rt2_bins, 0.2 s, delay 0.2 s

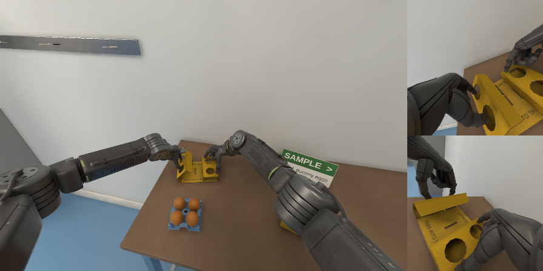R 675 31 40, -20 30 -93, 83 56 0, 63, tips 14 -13 102, 13 90 103, 5 37 63, -8 33 55, -18 33 51. L 649 160 59, 5 -27 -96, -99 -16 0, 29, tips 12 -11 105, 13 -68 105, 5 -37 63, -8 -34 56, -18 -33 50. Base. Camera 137 9 571, 81 8 -58, 10 -100 0

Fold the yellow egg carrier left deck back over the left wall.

0 128 128 128 128 128 128 102 129 127 127 128 128 128 128 128 128 128 128 128 128 128 128 127 133 130 127 128 128 164 128 128 128 128 128 128 128 128 128 128 128 128 128 128 128 128 128 128
